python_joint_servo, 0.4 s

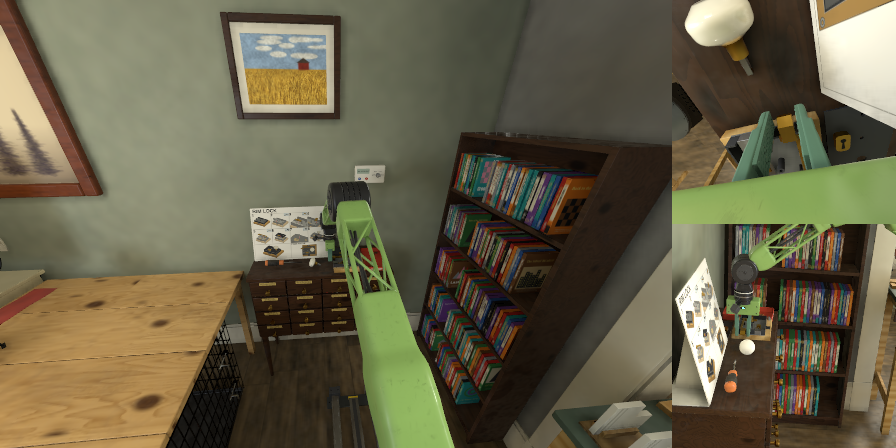R joints 6 57 70 -1 53 -83, 1054 -110 22, 0 -1 -100, 98 -22 0, 28. Torso joints 632. Camera 28 168 744, 86 -26 -43, -29 -96 0
arm.servo_j([0.108, 0.998, 1.223, -0.010, 0.920, -1.454])
arm.gripper.move(0.028)
torso.move(0.632)

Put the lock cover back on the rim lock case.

arm.servo_j([0.122, 0.972, 1.187, -0.010, 0.981, -1.469])
arm.gripper.move(0.032)
